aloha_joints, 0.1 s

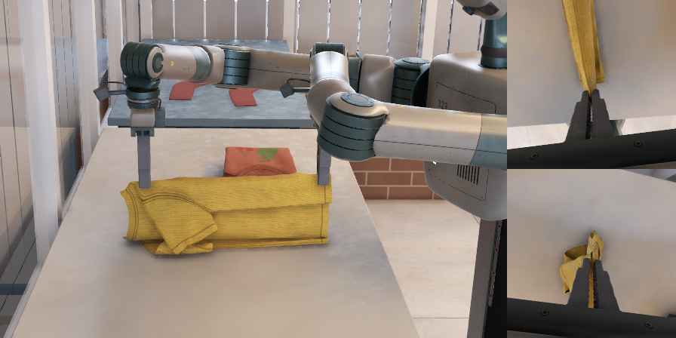R joints 93 39 -78 78 -91 103 -120, 705 -305 144, 1 0 -100, -36 -93 0, 7. L joints 98 -9 -80 110 100 -95 99, 350 -168 143, 0 0 -100, -36 -93 0, 4. Torso joints 591. Base. Camera 1246 1284 792, -42 -84 -35, -90 44 2
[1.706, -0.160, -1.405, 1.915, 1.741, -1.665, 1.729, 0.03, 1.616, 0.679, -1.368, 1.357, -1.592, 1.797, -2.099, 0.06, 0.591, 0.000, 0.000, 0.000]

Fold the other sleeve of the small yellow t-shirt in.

[1.737, -0.207, -1.383, 1.864, 1.766, -1.668, 1.730, 0.01, 1.664, 0.716, -1.406, 1.364, -1.553, 1.800, -2.123, 0.06, 0.592, 0.000, 0.000, 0.000]
